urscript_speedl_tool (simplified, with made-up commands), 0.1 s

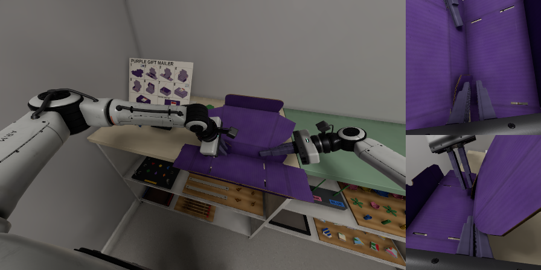R 247 424 367, -82 51 24, 28 0 96, 2. L 88 429 379, 40 86 32, -19 42 -89, 14. Base. Head 15 42. Camera 1330, 0 67 74, 100 0 0

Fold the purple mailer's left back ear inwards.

right: speedl(in_tool([0.000, 0.000, 0.000, 0.00, 0.00, 0.00]), a=5)
right: rq_move(254)
left: speedl(in_tool([-0.072, 0.050, -0.049, -0.02, 0.28, -0.05]), a=5)
left: rq_move(255)
set_base([0.000, 0.000, 0.00])
set_head([0.00, 0.00])
